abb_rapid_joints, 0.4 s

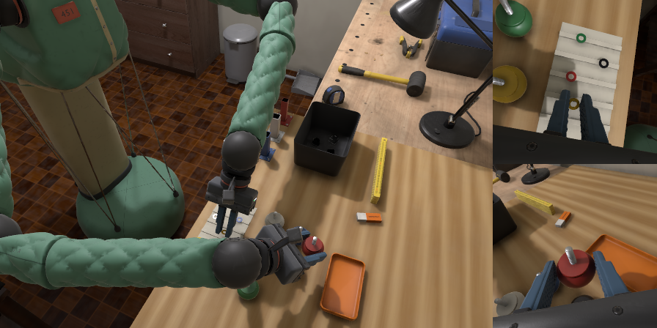R joints 54 40 -50 79 -82 48 -46, 994 -210 98, 44 75 -50, 87 -50 1, 48. L joints 83 12 -99 86 89 -49 -10, 788 -246 38, 6 -49 -87, -99 -13 1, 15. Torso joints 692. Camera 1058 -591 779, -34 56 -75, 86 52 0
T_ROB_R: MoveAbsJ [53.9,39.5,-50.4,78.9,-81.9,48.4,-45.6], vmax, fine, tool0;
T_ROB_R: g_MoveTo 48.4;
T_ROB_L: MoveAbsJ [83.0,12.2,-99.4,86.0,88.6,-49.4,-9.9], vmax, fine, tool0;
T_ROB_L: g_MoveTo 15.0;
Set_torso [692.1];

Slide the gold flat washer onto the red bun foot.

T_ROB_R: MoveAbsJ [53.6,39.5,-50.4,78.7,-81.8,48.2,-46.0], vmax, fine, tool0;
T_ROB_R: g_MoveTo 40.5;
T_ROB_L: MoveAbsJ [88.7,13.5,-98.3,85.3,92.9,-55.8,-7.0], vmax, fine, tool0;
T_ROB_L: g_MoveTo 8.8;
Set_torso [697.3];
